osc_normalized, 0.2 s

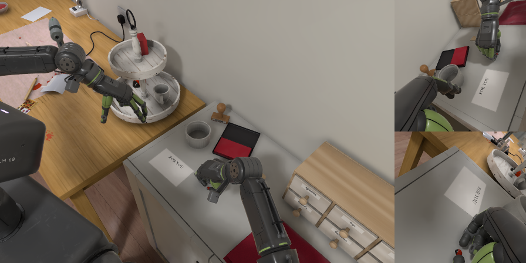R 440 -124 838, 0 0 -100, 17 99 0, 4, tips 17 33 106, 18 61 107, 7 43 74, -10 40 66, -21 39 60. L 416 167 1005, -14 -11 -98, -63 78 0, 96, tips 15 13 123, 24 -106 124, 7 -106 125, -10 -40 66, -21 -39 60. Camera 29 -353 1667, 54 36 -76, 55 -83 0

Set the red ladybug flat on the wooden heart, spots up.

[-0.002, 0.002, -0.010, 0.027, 0.035, 0.001, 0.90, 0.000, 0.000, 0.000, 0.000, 0.000, 0.000, 0.000, 0.000, 0.000, 0.000, 0.000, 0.000, 0.000, 0.000, 0.000, 0.000, 0.000, 0.000, 0.000, 0.000, 0.000, -1.00, 0.000, 0.000, 0.000, 0.000, 0.000, 0.000, 0.000, 0.000, 0.000, 0.000, 0.000, 0.000, 0.000, 0.000, 0.000]
